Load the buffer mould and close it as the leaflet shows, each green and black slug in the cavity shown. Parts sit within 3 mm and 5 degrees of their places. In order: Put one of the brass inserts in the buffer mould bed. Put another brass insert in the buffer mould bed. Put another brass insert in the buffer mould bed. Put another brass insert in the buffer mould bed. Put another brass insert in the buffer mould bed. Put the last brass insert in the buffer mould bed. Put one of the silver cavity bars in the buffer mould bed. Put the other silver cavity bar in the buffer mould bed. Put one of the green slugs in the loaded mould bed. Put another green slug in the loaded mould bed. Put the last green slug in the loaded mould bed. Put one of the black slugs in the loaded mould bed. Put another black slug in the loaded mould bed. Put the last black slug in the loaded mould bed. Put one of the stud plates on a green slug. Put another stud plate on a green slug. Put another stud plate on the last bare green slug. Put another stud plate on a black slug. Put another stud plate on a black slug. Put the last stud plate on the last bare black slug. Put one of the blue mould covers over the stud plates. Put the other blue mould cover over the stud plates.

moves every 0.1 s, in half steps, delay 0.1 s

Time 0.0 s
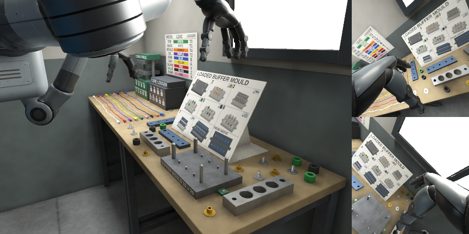C518 R530511417501600500577499564096t517487622i529606624m506607625r482607621e482492320 L447536495499600500424499435096t517513622i529394623m506393625r482393621e380559464

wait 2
Lr501511501
Lr504542495
Lr505563468
Lr504552450
Lr501525456
hold
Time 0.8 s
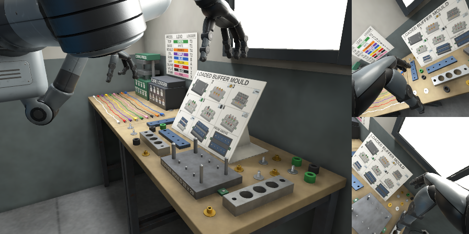C518 R530511417501600500577499564096t517487622i529606624m506607625r482607621e482492320 L447536495499600500424499435096t517513622i529394623m506393625r487459583e380559464

Lr500501493
Lr500499495
hold
Rr501490501
Rr504458495
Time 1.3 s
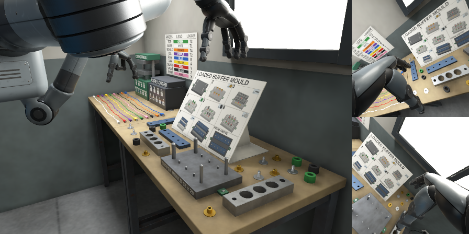C518 R530511417501600500577499564096t517487622i529606624m506607625r482607621e482492320 L447536495499600500424499435096t517513622i529394623m506393625r487460567e380559464

Rr505437468
Rr504448448
Rr501476454
Rr500496476
Rr500500492
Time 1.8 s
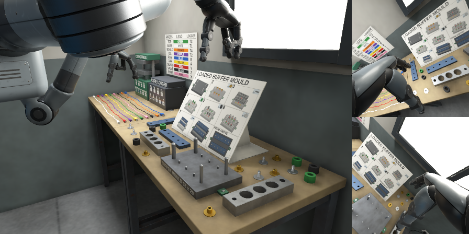C518 R530511417501600500577499564096t517487622i529606624m506607625r487540572e482492320 L447536495499600500424499435096t517513622i529394623m506393625r487460567e380559464

hold
B503500495
B512500484
B525499467
R508504501 B537498451
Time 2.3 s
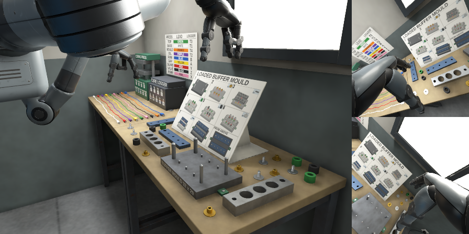C518 R532510415501600500578499562096t517487622i529606624m506607625r487540567e482492318 L451535494500600500422500438096t517513622i529394623m506393625r487460567e386559467

L512504503 B545498440
R509506499 B551497434
R501500498 L503500497 B554496430
R497498497 B554496429
B551497436
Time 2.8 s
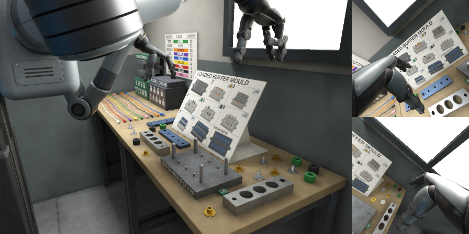C518 R554511392501600500591499541096t517487622i529606623m506607625r487540567e480492310 L495536489499600500409499458096t517513622i529394623m506393625r487460567e425558478

B544498445
B535498455
B524499468
R491494501 L491496501 B512499485
R492496503 L490496502
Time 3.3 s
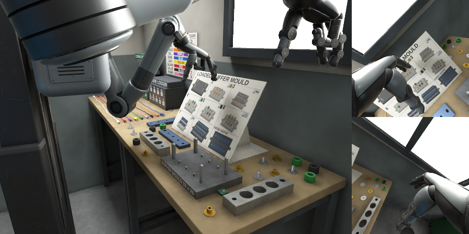C518 R566511373500600500597500525096t517487622i529606623m506607625r487540567e479492306 L525536479499600500403499474096t517513622i529394623m506393625r487460567e450558480

R494496504
hold
hold
hold
hold
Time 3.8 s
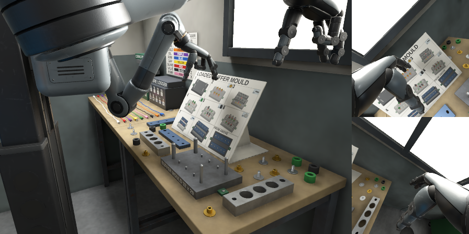C518 R565511374501600500597499525096t517487622i529606623m506607625r487540567e480492306 L523536479499600500403499474096t517513622i529394623m506393625r487460567e449559480

hold
hold
hold
R505506509t500501500i500499500m500499500 L500512504t500499500i500501500m500501500e488504519 B500500500
R512514518500498500500t500506502i499494501m500493500 L499524513t500494502i499506501m500507500e475508535
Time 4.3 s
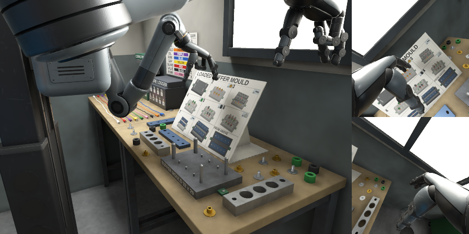C518 R565511374501600500597499525096t517487622i529606624m506607625r487540567e480491306 L523536479499600500403499474096t517513622i529394623m506393625r487460567e448559482

R519526538500496500500t500512502i499489501m500488500 L491540531500498500500t500488502i499511501m500512500e451512545
R525540556500494500500t500514502i499486501m500488500 L481552551t500486502i499514501m500512500e430512560
R524550568501492498500t500511500i499488500m500488500e551516523 L469550574499496497500t500489500i499512500m500512500e414506577
R520558577501490498500t500509499i499489500m500488500 L461538590499494497500t500491499i499511500m500512500e412500561
R512564585501490498500t500508499i499489500m500488500 L457522595501492498500t500492499i499511500m500512500e426500517
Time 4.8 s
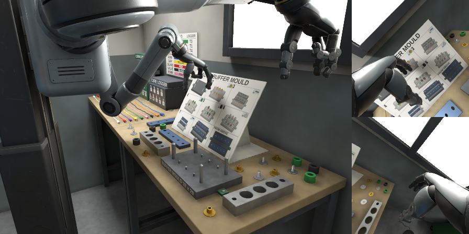C518 R571521386501600500595499530071t517503624i527589625m506591625r487540567e491492311 L519547492500600500404500472071t517497624i527411625m506409625r487460567e430561497

R506564585501490498500t500512500i499488500m500488500 L453510598501492498500t500488500i499512500m500512500e462512430
R502564583501490498500t500512500i499488500m500488500 L451502599503492499500t500488500i499512500m500512500e514512361
R502562579503490499500t500511500i500495500m500489500 L447502597502492501500t500489500i500505500m500510500e553500357
R500552567503492499500t500509500i500495500m500495500 L452504595501492503500t500491500i500505500m500505500e552494426
R501544555501494498500t500502500m500497500 L457504599502492501500t500498500m500503500e518500514
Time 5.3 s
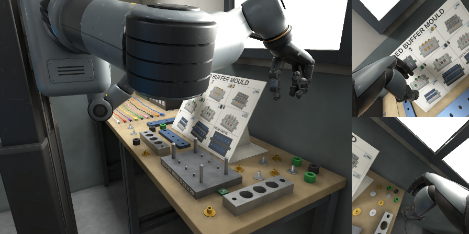C518 R573537408501600500592499539039t517518624i526574625m506573625r487540567e503508323 L506549518502600500406501465039t517482624i526426625m506427625r487460567e432562474

R498548540501496498500t500503500 L467502605503492499500t500497500e483504577
R498562525i500498500m500497500r500500499 L478504606501492498500i500502500m500503500e464500602
R497582512501498498500t500506499i500496499m500496499r500500498 L501508591t500493499i500504499m500504499r500500498e466494598
R500598504t500501500i500499500m500501500r500501500 L527516572503496499500t500499500i500501500m500501500r500501500e472488584
R501604503i500501500m500502500r500500501 L550534551503496499500i500499500m500499500r500500501e472486568
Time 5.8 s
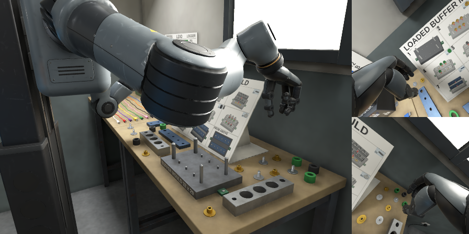C518 R572555416503600501591497542029t517524623i526569624m506569624r487540566e503517327 L502551545502600500408502460028t517476623i526431624m506431624r487460566e426561497

R501604503r500500501 L558554537r500500501e484490539
R499604502 L548578524501498498500e492498503
R497600501501500498500 L537596515
R498584499 L525606508e472504484
R498564499 L518606503503500497500e464500494
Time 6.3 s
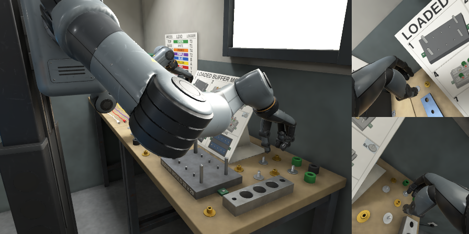C518 R573582417503600501591497542032t517523624i526571625m506571624r487540567e499528331 L514570553502600501409502458032t517477624i526429625m506429624r487460567e422560500

R498552499 L511594500e470500490
R497546501 L505580498
R500528500 L503562497
L502548496
L502526496
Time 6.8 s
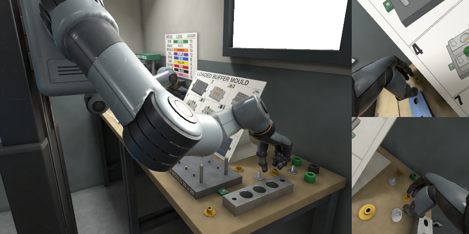C518 R573593417503600501591497542032t517523624i526571625m506571624r487540567e497532333 L516591554503600502409504458032t517477624i526429625m506429624r487460567e418560498

hold
hold
hold
hold
R504500502 L504500500
R507502503 L508502501
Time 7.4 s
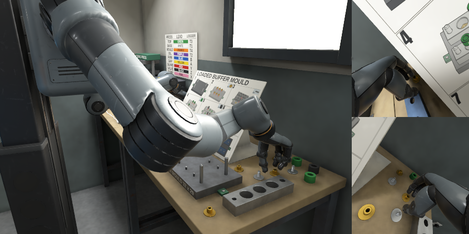C518 R573593417503600501591497542032t517523624i526571625m506571624r487540567e497532333 L516593553503600502409504458032t517477624i526429625m506429624r487460567e418560498

R508504506 L511502500
R508504506 L511502500
R508504506 L509502499
R507504505 L508504501
R507506503 L508506501
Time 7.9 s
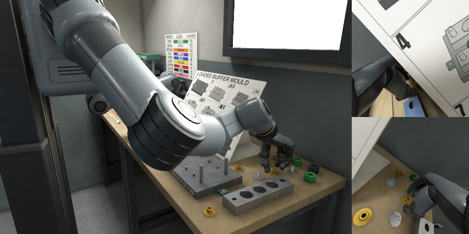C518 R575594418503600501591497542032t517523624i526571625m506571624r487540567e498533335 L519594554503600502409504458032t517477624i526429625m506429624r487460567e420560498

R506508502 L508506501
R503508503 L507506499
R504510502 L507506499
R502510501 L504508500
R500510500 L504508500
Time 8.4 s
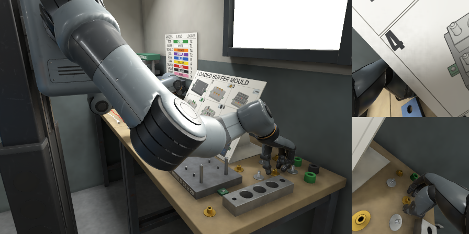C518 R576597419503600501591497542032t517523624i526571625m506571624r487540567e499534337 L521596554503600502409504458032t517477624i526429625m506429624r487460567e421560498

R500510500 L504510500
R500510500 L502510501
R500500500 L500498500
hold
hold
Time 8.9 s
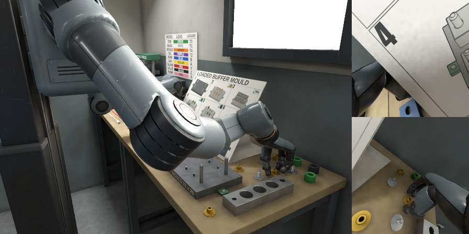C518 R576598419503600501591497542032t517523624i526571625m506571624r487540567e499534337 L521597554503600502409504458032t517477624i526429625m506429624r487460567e422560498

hold
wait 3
L500504500
L502506501
L503510499
Rt499500500 L501510498
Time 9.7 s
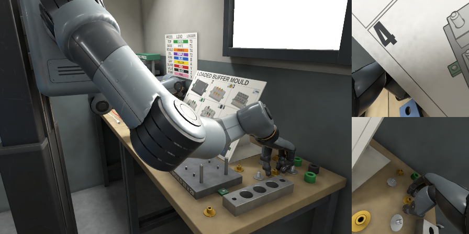C518 R576598419503600501591497542033t517523624i526571625m506571624r487540567e499534337 L521598554503600502409504458032t517477624i526429625m506429624r487460567e422560498

L500510500
L500510500
L500500500
Rt501500500
hold
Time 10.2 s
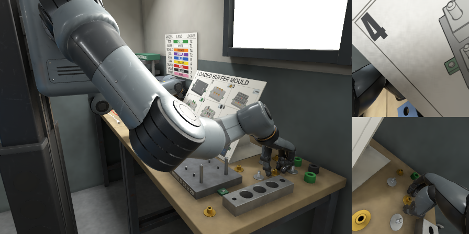C518 R576598419503600501591497542033t516522624i526571625m506571624r487540567e498534337 L521598553503600502409504458032t517477624i526429625m506429624r487460567e422560498

hold
hold
hold
R499498502t500505500i500495500m500495500 Lt499500500
hold
Rt500505500i500495500m500495500
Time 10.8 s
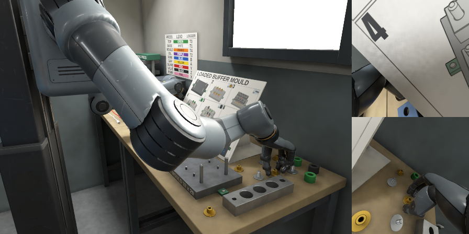C518 R576597419503600501591497542026t517526624i525568625m506568625r487540567e499534337 L521599553503600502409504458032t517477624i526429625m506429624r487460567e422560498

Rt500504500i500495500m500495500
Rt500504500i500495500m500495500
Rt500504500i500495500m500495500
Rt500504500i499495500m500495500
Rt500504500i499495500m500495500
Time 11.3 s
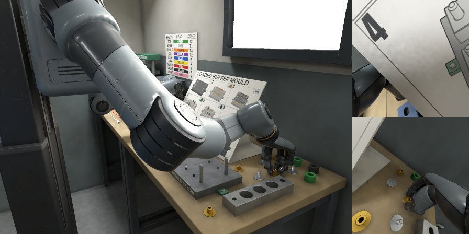C518 R576597419503600501591497542014t517531624i525561625m506561625r487540567e499534337 L521599553503600502409504458032t516477624i526429625m506429624r487460567e422560498

R498500499t499500500i499494500m500500499
Ri499494500
Rt500502499i500497499m500498499
Rt501507498m500496499r500500499
Rt501509498i500497498m500495499r500500497 Lt501500500
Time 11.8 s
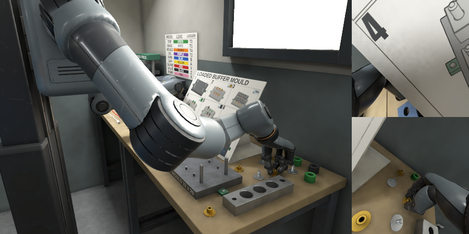C518 R576597419503600501591496542010t517531624i524557625m506559624r487540567e498534337 L521599554503600502409504458032t516477624i526429625m506429624r487460567e422560498

R500498500
R500490500r500500497
R500474500t501507498i500495498r500500497
R493452501500496500500m500498499r500500497
R484436502500488500500t501507498m500497499r500500497
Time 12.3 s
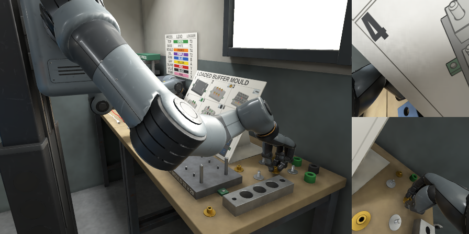C518 R576592419503600501590496543006t517534623i524556624m506557624r487540562e499532335 L521599554503600502409504458032t517478624i526429625m506429624r487460567e422560498

R464436498500476500500r500500497
R444448499500466500500t501508498
R425464499500456500500t501509498i500495499m500496499r500501497
R411478500502448501500t501510497i500494498m500496498
R402486501502444501500e488434452 Lt499500500
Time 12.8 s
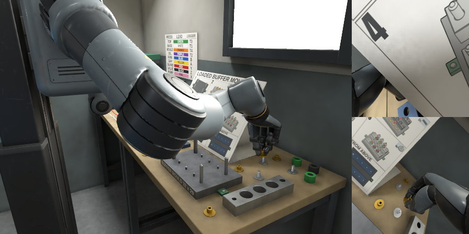C518 R559580419503600502571496570005t517535623i524556624m506557624r487541558e496521323 L521599554503600502409504458032t517478624i526429625m506429624r487460567e422560498

R400490502499444502500r500501499e491436459
R403494499499446502500
R413500496502450501500
R432516496502462501500
R453532498499474502500
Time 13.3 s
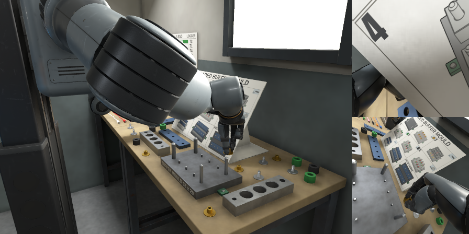C518 R536580418502600503533496594005t517534623i524555624m506557623r487542557e493508315 L521599553503600502409504458032t516477624i526429625m506429624r487460567e422560498

R475538498499484502500
R492530499 Lt501500500
R498518499
hold
hold
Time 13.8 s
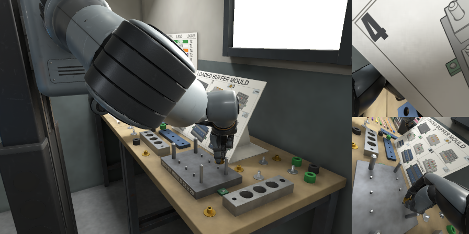C518 R532586418501600503526497596005t517534623i524555624m506557623r487542557e493510316 L521599554503600502409504458032t517477624i526429625m506429624r487460567e422560498

hold
R497500501
R496504500
R496506500
R497508501
R497510501
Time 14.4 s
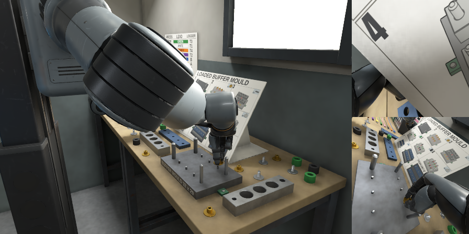C518 R531587418501600503526497596005t517534623i524555624m506557623r487542557e493511316 L521599554503600502409504458032t517477624i526429625m506429624r487460567e422560498

R500512500
R500510500
R500510500
R500510500
R500510500t501510497i500496499m500496498r500501500
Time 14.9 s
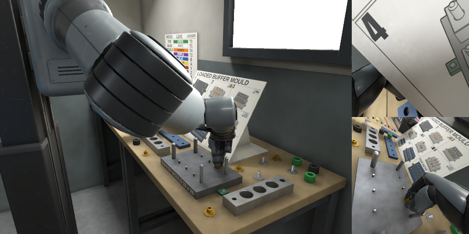C518 R531590418501600503526497596005t517534623i524555624m506557623r487542557e492513316 L521599554503600502409504458032t517477624i526429625m506429624r487460567e422560498

R500508500 Lt499500500
hold
hold
hold
R500502500t500505499i500498499m500498499 L498498499t500495500i500505500m500505500
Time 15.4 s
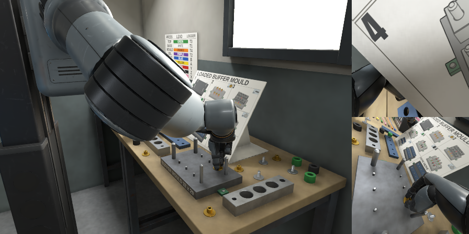C518 R531591418501600503526497596005t517534623i524555625m506557623r486543557e492513317 L521599553503600502409504458032t516477623i526429625m506429624r487460567e422560498

Rt500499500i500499500m500499500
Ri500501500m500501500 Li500505500m500505500
Rt500499500i500502500m500502500 Lt500496500i500505500m500505500
Rt500499500i500503500m500503500 Lt500496500i500505500m500505500
R500500500t500498500i500504500m500503500 Lt500496500i500505500m500505500
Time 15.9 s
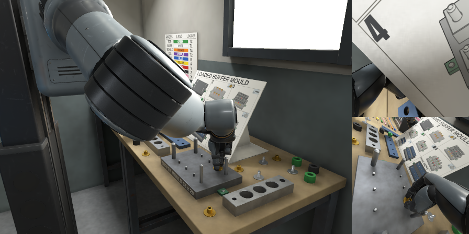C518 R531591418501600503526497596009t516532624i524557624m506559624r486543557e492513317 L521598553503600502409504458018t516471624i525436625m506437625r487460567e422560498

R500488500t500491500i501512500m500509501r500499504 Lt500496500i499505500m500505500
R502474501t500490500i501514500m500511501r500499505 Lt500496500i500505500m500505500
R509454504500502500500t500493500i501512500r500499505 Lt500496500i499505500m500505500
R523444507500506500500i500505500r500499505 Lt500496500i499506500m500505500
R550454516500512500500r500499504 Lt500498499i500502499m500501499
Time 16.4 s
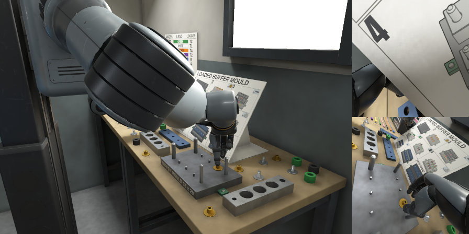C518 R534583419501600503528497596032t516523624i526572624m506570625r487542562e494509316 L521598553503600502409504458007t516467624i524443625m506443625r487460567e422560498

R574474524500518500500r500499504 L499500502t501493498i500502498m500502498r500500499
R594496530499522502500 Lt501488496i500503498m500504497r500500497
R601512533500524500500 L500498500t501489497
R602522536500526500500 L500486500t501493498m500503499r500500497
R601528539501528498500 L498470499r500500497
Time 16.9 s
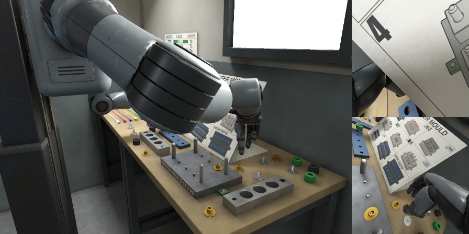C518 R558582427501600503547497588032t516523624i526571624m506571625r487541566e503517327 L521597553503600502409504458005t517465623i524442625m506443624r487460564e422560498

R596532544501530498500 L493444497500502500500r500500497
R593534547501530498500 L483426493498506499500m500504498r500500497
R587528547499528497500e533530583 L463424485498512499500t501493498i500505498r500500497
R576522542499524497500 L443434474500520500500t501492497m500505498
R552518530499516497500 L422460463500528500500t501490497i500506498r500499497
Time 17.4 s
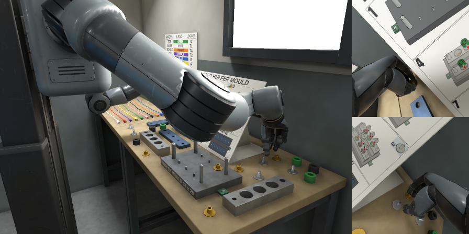C518 R582589439502600502568497574032t516523624i526571624m506571625r487541566e512527348 L514580550504600501406504466005t517465623i524443624m506444624r487460559e415559500

R528518516501510498500 L408484455500534500500m500505498
R511510505 L411502444500536500500
L424512432500534500500r500499499
L455518416499530502500e441484460
R500502500 L487516406499526502500e466492462
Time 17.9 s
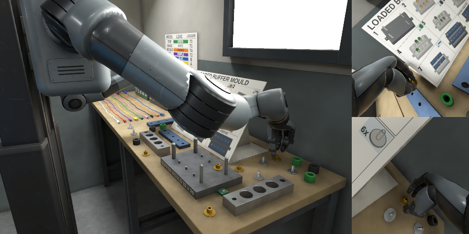C518 R586591441502600503571496570032t516523624i526571624m506571625r487541566e513528353 L494580534504600501400504496005t517465623i524443624m506444624r487458557e393554493

L520514400499520502500e493502471
L541510400499514502500t501492498i500505499m500504498r500499500e514510478
L556506402498510499500t501491497i500505498e525512493
L561502404498508499500t501490497m500505498e528510510
L558498403500506500500e536514506
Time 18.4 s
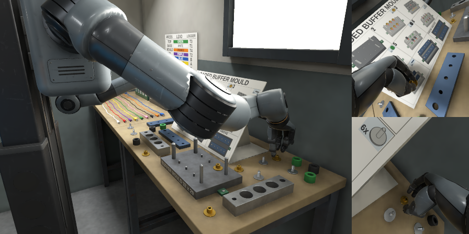C518 R586592441503600503571496570032t516523624i526571624m506571625r487541566e513528353 L504583507504600500400504509005t517465623i524443624m506444624r486457557e396556489

L554494401500506500500e540516497
L548488399498506499500e542514504
L542480394498508499500e542512509
L535476395498508499500e545512501
L528470395498508499500e548510509
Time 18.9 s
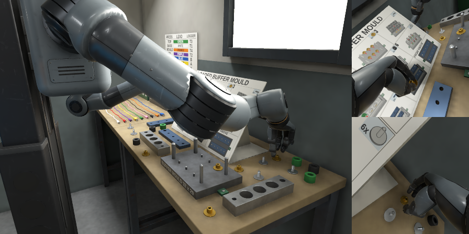C518 R586592441503600503571496570032t516523624i526571624m506571625r487541566e513529353 L516579480504600500401504515005t517465623i524443624m506444624r486457557e407560490

L522464394498508499500e552508511
L518464395500510500500e558506517
L514470393500510500500e560506507
L511482394498510499500e562504508
L509506404498508499500e546502499
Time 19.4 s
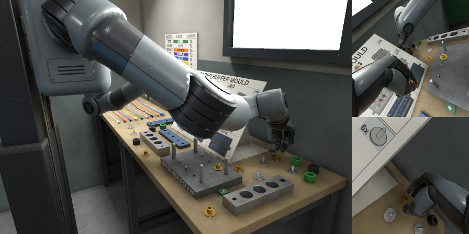C518 R586592441503600503571496571032t516523624i526571624m506571625r487541566e513529353 L521571451504600499403504523005t517465623i524443624m506444624r486457557e423561492

L509532420500506500500e532500500
L506556444498504499500e512500503
L503568467498504499500e494500504
L500560485
L500540496
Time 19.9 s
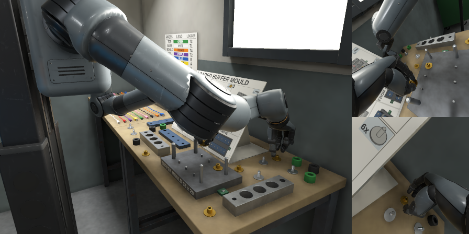C518 R586592441503600503571496570032t516523624i526571624m506571625r487541566e513529353 L522585438504600499404504526005t517465623i524443624m506444624r486457557e426562493

L500522500
hold
hold
hold
R501500503t501505500i500496500m500495500 L496500500
R503502503 L492500499
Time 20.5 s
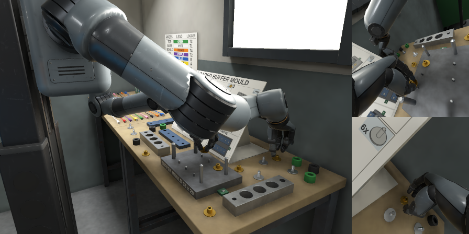C518 R586592441503600503571496570032t516523624i526571624m506571625r487541566e513529353 L522587438504600499404504526005t517465623i524443624m506444624r486457557e425562493

R504504506i500496500 L491500501
R504506506t500501500i500501500m500499500 L491502501
R502508505t500505499i500499500m500498499r500500499 L491504501
R503508503t500499500i500501500m500499500r500500501 L494506500
R501508503t500503499i500498500m500498499r500500499 L497508501
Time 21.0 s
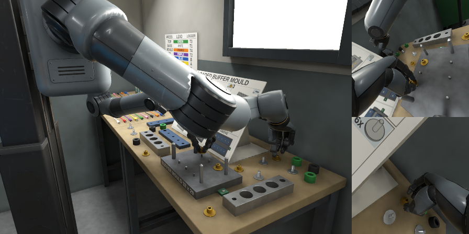C518 R587594442502600503571496571021t517529623i525568624m506565624r487541566e513529355 L520588438504600499404504526005t517465623i524443624m506444624r486457557e423561493

R501508503t500499500m500501500r500500501 L500510500
R502510501t500501500i500499500m500499500 L500510500
R502510501t500505499i500499499m500498499r500500499 L498510499
R499508502t501509498i500497499m500495499r500500497 L498510499
R499508502t500498501i500499501m500502501r500499500 L500510500
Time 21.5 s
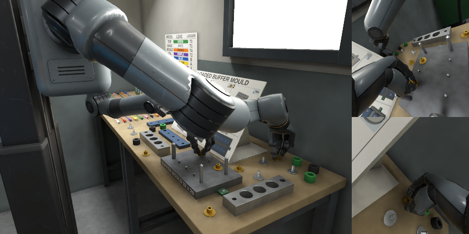C518 R588596443502600503571496571017t517532623i525566624m506563624r487541566e513530357 L520591438504600499404504526005t517465623i524443624m506444624r486457557e422561493

R500508500i500500501r500500501 L500508500
Rr500500502
Rm500501500
hold
hold
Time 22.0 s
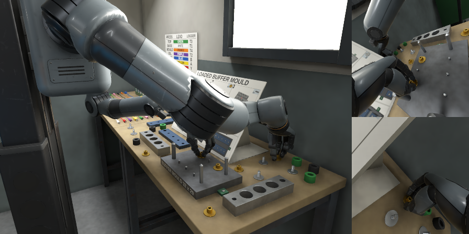C518 R587597443503600503571496571021t517528624i525565625m506565624r487540567e513531357 L520592438504600499404504526005t517465623i524443624m506444624r486457557e422561493

Rt500506500i500495500m500495500 L500502500t500495499i500502500m500503499
R500502500 Lt500499500i500501500m500501500
Rt500506500i500495500m500495500 Lt500501500i500499500m500499500
Rt500506500i500495500m500495500 Lt500501500i500498500m500498500
Rt500505500i500499500m500495500 Lt500502500i500498500m500498500
Rt500501499m500495500 L500498500t500503500i500497500m500497500
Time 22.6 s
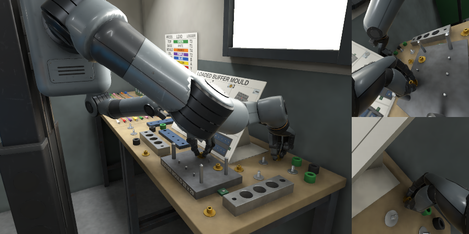C518 R588597443503600503571496571009t517535624i525561625m506559625r487540567e513531357 L520592438504600499404504526009t516467624i525441625m506442625r486457557e422561493

Rt500503499i500497499m500499500 L500488500t500508500i501492500m500489500r500501504
Rt500508498i500495499m500498499r500500499 L498476499t500509500i501489500m500488500r500501505
Rt501513496i499494498m500497498r500500497 L489470491500506500500r500501505
R499500497t501515495i499493498m500495497 L477470477500512500500r500501505
R499490497r500500497 L456476456500522500500r500501504
